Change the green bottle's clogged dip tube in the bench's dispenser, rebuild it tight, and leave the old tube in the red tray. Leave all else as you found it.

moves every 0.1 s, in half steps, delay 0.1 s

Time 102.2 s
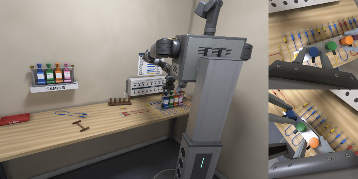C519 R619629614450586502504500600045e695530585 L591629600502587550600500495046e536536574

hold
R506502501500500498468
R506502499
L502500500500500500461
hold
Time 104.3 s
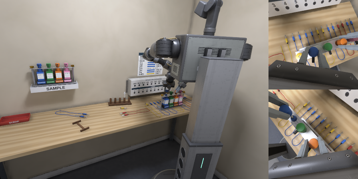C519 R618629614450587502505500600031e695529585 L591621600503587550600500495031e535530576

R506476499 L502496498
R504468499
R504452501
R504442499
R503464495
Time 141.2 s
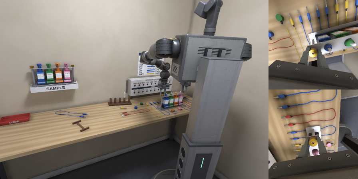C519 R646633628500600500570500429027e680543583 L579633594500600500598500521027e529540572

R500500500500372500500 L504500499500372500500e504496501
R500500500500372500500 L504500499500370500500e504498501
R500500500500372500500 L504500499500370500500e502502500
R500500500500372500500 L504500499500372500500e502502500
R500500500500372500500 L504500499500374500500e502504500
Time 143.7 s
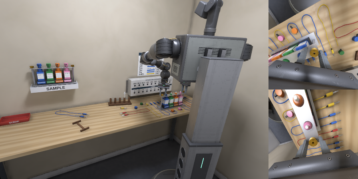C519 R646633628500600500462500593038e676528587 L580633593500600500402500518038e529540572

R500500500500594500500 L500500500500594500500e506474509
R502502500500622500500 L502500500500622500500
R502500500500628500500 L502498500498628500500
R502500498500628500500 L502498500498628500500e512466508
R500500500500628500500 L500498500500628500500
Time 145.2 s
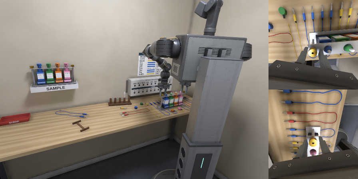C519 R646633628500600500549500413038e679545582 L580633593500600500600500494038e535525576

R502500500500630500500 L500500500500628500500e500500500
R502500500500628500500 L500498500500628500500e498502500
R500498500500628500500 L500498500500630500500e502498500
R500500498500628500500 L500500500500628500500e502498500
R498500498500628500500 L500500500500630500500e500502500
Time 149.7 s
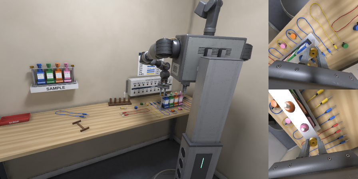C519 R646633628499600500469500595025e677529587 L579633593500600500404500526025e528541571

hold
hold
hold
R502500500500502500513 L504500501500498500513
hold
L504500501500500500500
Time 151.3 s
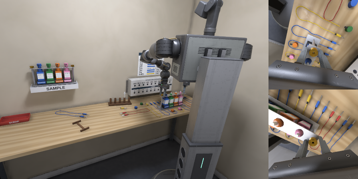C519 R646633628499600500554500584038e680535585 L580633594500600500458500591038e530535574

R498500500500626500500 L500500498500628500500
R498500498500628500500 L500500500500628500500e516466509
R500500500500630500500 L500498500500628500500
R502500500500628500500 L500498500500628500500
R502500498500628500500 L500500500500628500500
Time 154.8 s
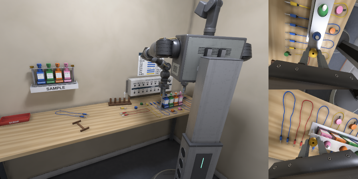C519 R646633628500600500469500405026e679549581 L580633594500600500563500422027e531533574

R502498500500372500500 L502498500502370500500
R502496500500370500500 L502498498500370500500
R500496500500372500500 L504498497500370500500e497514495
R500496500500372500500 L504496497500370500500
R500496500500372500500 L504496497500370500500e502498500
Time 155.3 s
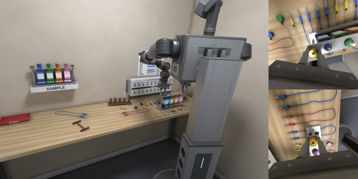C519 R646633628500600500570500428026e680545583 L579633594500600500598500520027e529539572

R500496500500370500500 L504496497500370500500e502500500
R500496500500372500500 L504496497500370500500e503492504
R500496500500370500500 L506496499500370500500e502498500
R500496500500372500500 L506496499500370500500e502496502
R500496500502372500500e498466509 L506496499500370500500e500502500
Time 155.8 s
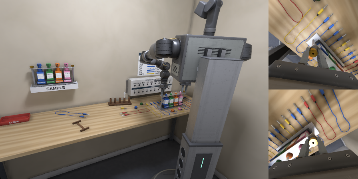C519 R646633628500600500596500530026e680539584 L579633593500600500527500596027e529539572

R500494500502372500500 L506496499500372500500e498500498
R500494500500370500500 L506496499500370500500e500496500
R500494500500372500500 L506496501502372500500e500498500
R500494500500372500500 L506494501502370500500e500494502
R500494500500372500500 L504496501502370498500e498502498
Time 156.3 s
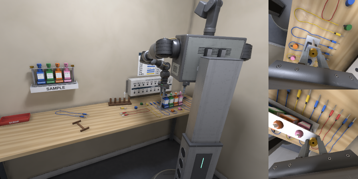C519 R646633628500600500518500598026e678532586 L579633593499600500427499569027e529539572

R502496500500380500500 L504496501502378498500
R502500500500420500500 L504498501500420498500
L502500502500466500500
hold
hold
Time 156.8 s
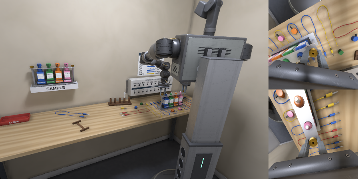C519 R646632628500600500462500592026e677528587 L579632593499600500402500518027e529541572

R502480500 L502480502e497474507
R500464500 L502464502e496456511
R500466500 L502466502e496460509
R502486498 L500484498500500500500
L500496498
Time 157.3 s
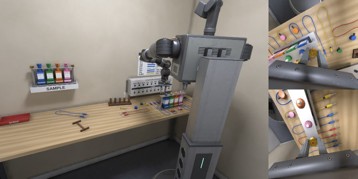C519 R646627628500600500462500593026e679524587 L580627594500600500402500518027e528535573

hold
hold
hold
R500486498 L497484496500524500500
R501476494500498500500 L492472491500550500500
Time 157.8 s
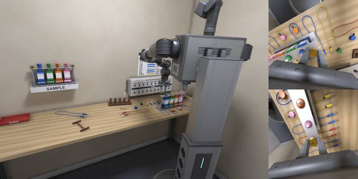C519 R646627628500600500462500593026e679524587 L580627593500600500402500522027e528534574

R505474476 L477472478500576500500
R510484457500498500500 L462484463500590500500
R511492445500498500500 L450494453500598500500e447474490
R511498443 L445498450498600500500e447474488
R512506440498498500500 L442502448498602500500e446478485
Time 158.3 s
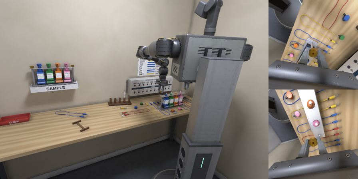C519 R648623618500600500461500592026e688519587 L570623585500600500444500583027e518527572

R511512443498496500500 L442502448498600500500e445484483
R512522447 L444504448500600500500e445486479
R510530451500498500500 L444504446500602500500e447488478
R508542462500498500500 L444504448500602500500e448490476
R506550470500496500500 L445508450498600500500e450492476
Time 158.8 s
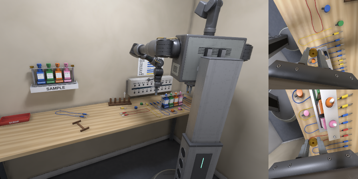C519 R651629606500600500458500591026e695523586 L557624572500600500527500596027e504524567

R504556481 L450514455498600500500e456498476
R502558489 L455520460498602500500e463504477
R501558496500498502500 L465530468500602500500e472514481
R500558498 L470540472500602500500e478520484
R500558500502498500500 L478550480500602500500
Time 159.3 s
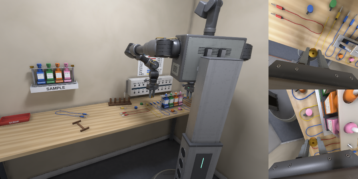C519 R651644603499600499456500590026e693533585 L546630562500600499591500542027e496526562

R500558500502498500500 L485556487500602500500e488548482
R500560500500496500500 L492566491500602500500
R500558500 L495572497500600498500
R500558500 L500574498500602498500e505558485
R502556500502498500500 L502574500502602500500
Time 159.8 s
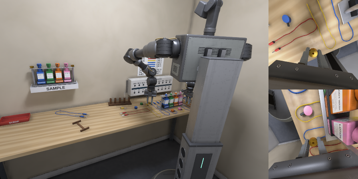C519 R651658603500600499455500589026e688544582 L544647561500600499591500459027e496538558

R500550500 L502574500502602500500e511558483
R500542500 L500574500502600500500e516554487
R500532500 L498572500500586500500e510556480
R500528498 L500570500500568500500e515550483
R500522500 L500558500500540498500
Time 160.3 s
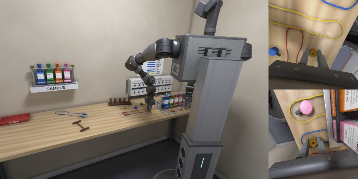C519 R651669603500600500454500589026e684552579 L544665561499600500537500407027e500552555

R500518500 L502544500500518500500
L500524500
R500504500500500500510 L502510498502502500518
R500504500500500500508
hold
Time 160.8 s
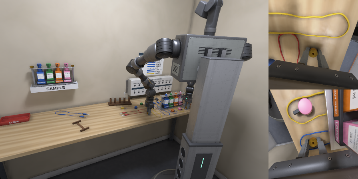C519 R651671603500600500454500589033e682554579 L544671561500600501530501404041e501556554

hold
hold
hold
R502474498500500500527
R502442498
R500408502
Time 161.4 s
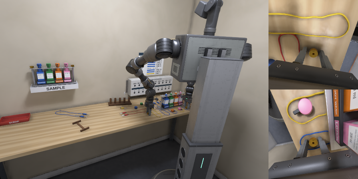C519 R651668603500600500454500589038e685549580 L544671561500600500529500404044e501556554

R500396500
R498388500
R498386500
R496384501
R492388502
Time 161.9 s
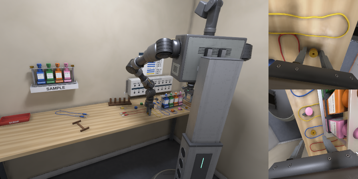C519 R651642603500600501454499589061e694530585 L544671561500600501529500404044e501556554

R467400507
R439420512
R410452518
R396482521
R388502521
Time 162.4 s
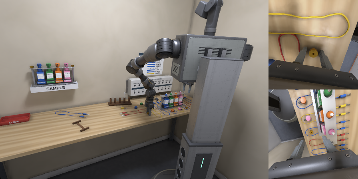C519 R638622606500600500454500589061e683520588 L544671561500600501529501404044e501556554

R390508521
R398508519
R411508516
R445506509
R478502504
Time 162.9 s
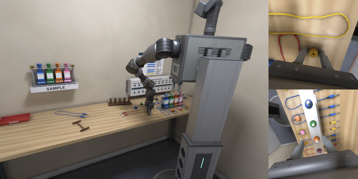C519 R613624610500600500454500589061e659524586 L544671561500600500529500404044e501556554

hold
hold
hold
hold
hold
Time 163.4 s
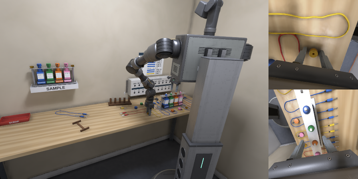C519 R612624611500600500454500589061e659524586 L544671561500600501529501404044e501556554

hold
hold
hold
R500530500
R502558500
R502570498
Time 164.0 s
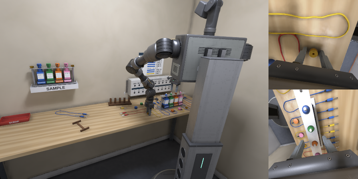C519 R612630611500600500454500589061e657528585 L544671561500600501529501404044e501556554

R500556500
R500534500
hold
hold
hold
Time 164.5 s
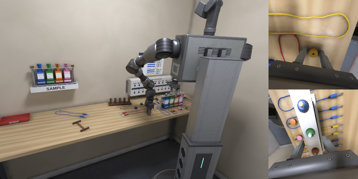C519 R613637611500600500454500589061e655533583 L544671561500600501529501404044e501556554

R500500500500500500460
R500500500500500500460
R500500500500500500460
R500500500500500500460
R500500500500500500460
R500500500500500500490
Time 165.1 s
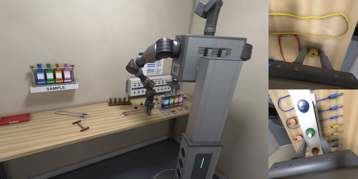C519 R612637611500600500454500589043e655533583 L544671561500600501529500404044e501556554

R500500500500500500490
R500500500500500500490
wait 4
R500488500
R500478500
R500468500
R500466498
R500454500
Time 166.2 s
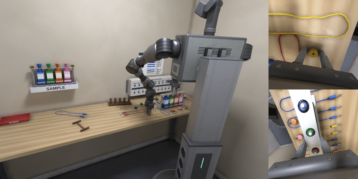C519 R612632611500600500454500589043e657530584 L544671561500600500529500404044e501556554

R500448500
R500460500
hold
hold
hold
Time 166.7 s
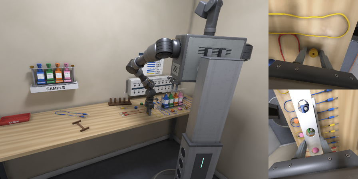C519 R612625611500600500454500589043e659524586 L544671561500600500529500404044e501556554

hold
R511488492500514500500 L499474496500500500506
R523478481500528500500 L499444496500502500500
R537468472500542500500 L500410502500508500500
R544466466500548500500 L502396500500514500500
R548462466500554500500 L502388502500516500500
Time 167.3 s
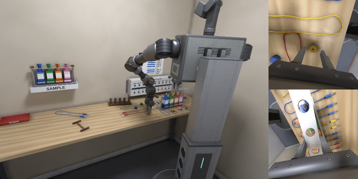C519 R617621607500600500473500596043e669522587 L544659561500600500526500403050e497546556

R548460464500556500500 L502388502500518500500
R548460464500556500500 L505388505498520502500e495416526
R548460464500556500500 L517394513498520502500e510418531
R550460463498556500500e557466499 L541410528498522500500e539430539
R552460463498556500500e553456497 L563432546498522500500
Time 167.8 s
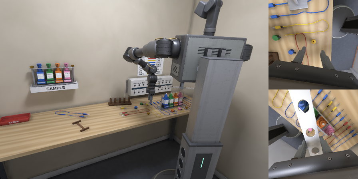C519 R629612598500600501521499598043e685518588 L546632562500600500510500401050e496527562

R550460463498556500500e548448494 L580460559500522500500
R550460463500556500500e547454492 L589482565500520500500
R548460464500556500500e549462490 L589494565500518500500
R548460464500556500500e547460488 L589494567500518500500
R548462464498556500500e544454487 L589496565500518500500
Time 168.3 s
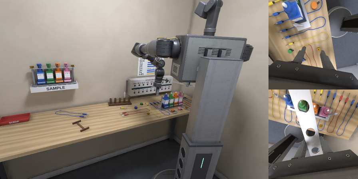C519 R641602589500600501564500577043e698507586 L566625577500600500493500400050e517523572

R548460464498556500500e546456484 L591494567500518500500
R550460463498556498500 L591496567502518500500
R550460463500556498500 L591496567502518500500
R548460464500556500500e547466478 L589496567502518500500
R544462466500552500500e538452476 L587494566500518500500
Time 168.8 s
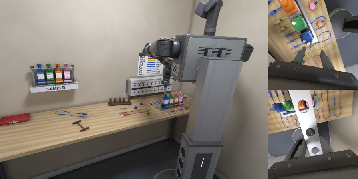C519 R654592581500600501592500538043e710498581 L589624594500600500477500403050e542522577

R539468470498546500500e532454477 L584494562500518500500
R531472473498538500500 L575496556502516500500
R519484484500522500500 L548498535
hold
R498498500500502498500
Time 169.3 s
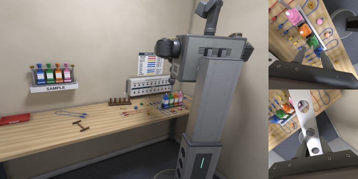C519 R662586575499600500600500508043e716491577 L606623607500600500466500406050e562523576

hold
L496500501
hold
hold
hold
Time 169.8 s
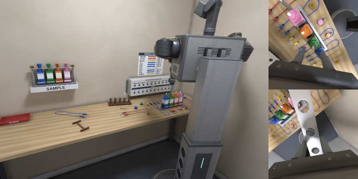C519 R661586575500600500600500508043e716491577 L605623607500600500466500406050e561523576

hold
hold
hold
hold
L502498498500502500500
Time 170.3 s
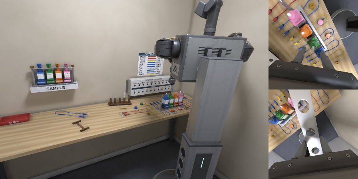C519 R661586575500600500600500508043e716491577 L605623607500600500466500406050e561523576

hold
hold
hold
hold
hold
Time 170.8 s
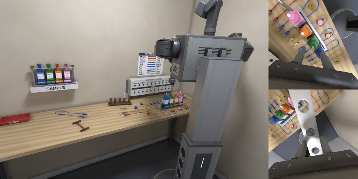C519 R661586575500600500600500508043e716491577 L605623607500600500465500406050e561523576

hold
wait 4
L500526500500500500497
L502550500
L502568498498500500500
L500566500
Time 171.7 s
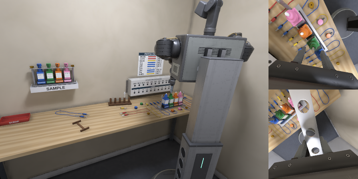C519 R661586575500600500600500508043e716491577 L606629607500600500465500406047e564529575

L500560500
L500548500
L500530498
hold
hold
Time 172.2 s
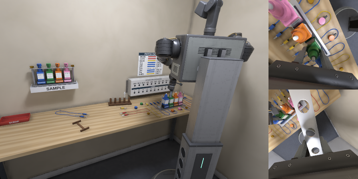C519 R661586575500600500600500508043e716491577 L606641607500600499465499406047e568537573

hold
hold
L500498500500500500460
L500498500500500500460
L500500500500500500460
L500500500500500500490
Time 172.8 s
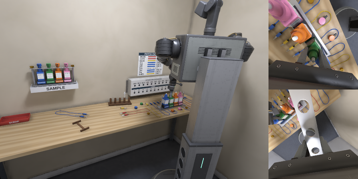C519 R661586575500600500600500508043e716491577 L606641607500600499465499406035e568536573

L500500500500500500490
L500500500500500500490
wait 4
L500500500502484500500
L500500500502464500500
L500500500500440500500
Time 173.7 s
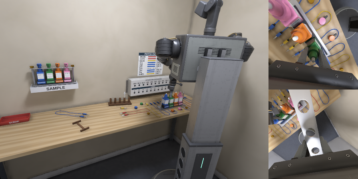C519 R661586575500600500600500508043e716491577 L606641607500600500471499404035e568537573

L500500500500420500500
L500500500502402500500
L500500500502388500500
L500500500500382500500
L500500500500380500500
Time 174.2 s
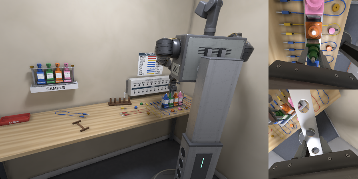C519 R661586575500600500600500508043e716491577 L606640607500600500546500411035e566542571

L500500498500380500500
L500500498502380500500
L500500498500380500500
L500500498500380500500
L500500498500380500500
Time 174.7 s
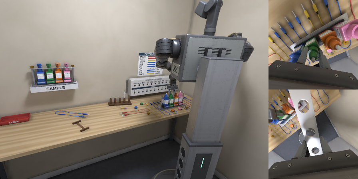C519 R661586575500600500600500508043e716491577 L606640607500600500600500493035e564548570

L500500498500380500500
L500500498500378498500
L500500498500378498500
L502500498500378500500
L502500500500380500500
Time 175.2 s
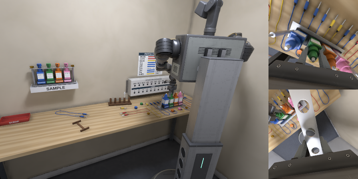C519 R661586575500600500600500508043e716491577 L605640607500600501557499582035e563553568

L502500500500380500500
L502500500500380498500
L502500500500380498500
L502500498500378498500
L502500500500378498500
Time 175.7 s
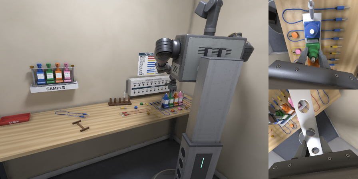C519 R661586575500600500600500508043e716491577 L605640607499600500459499591035e564556566

L502500500500378500500
L502500500500380500500
L502500500500388498500
L500500500502424498500
hold
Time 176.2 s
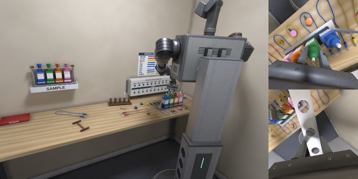C519 R661586575500600500600500508043e716491577 L605640607499600500401499516035e565560564

hold
L502500500
L502500500500500500500
hold
hold
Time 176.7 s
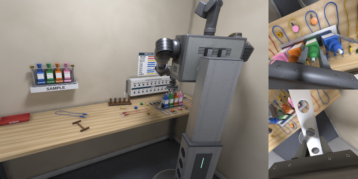C519 R661586575500600500600500508043e716491577 L605640607499600500400499509035e565560564

hold
L500500500500500498511
hold
hold
hold
hold
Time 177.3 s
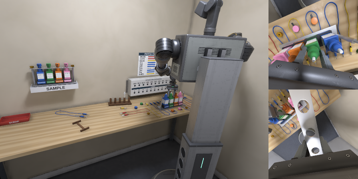C519 R661586575500600500600500508043e716491577 L605640607500600500400500509046e564560564

hold
L500500498500524500500
L500500498500570500500
L500500500500606500500
L500498502500622500500
L500498500500624500500
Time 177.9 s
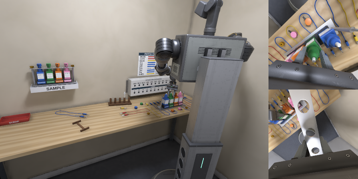C519 R661586575500600500600500508043e716491577 L606640607500600500417500556046e564558565

L500500500500624500500
L498500500500624500500
L498500500500624500500
L498498500500624500500
L500498500500624500500
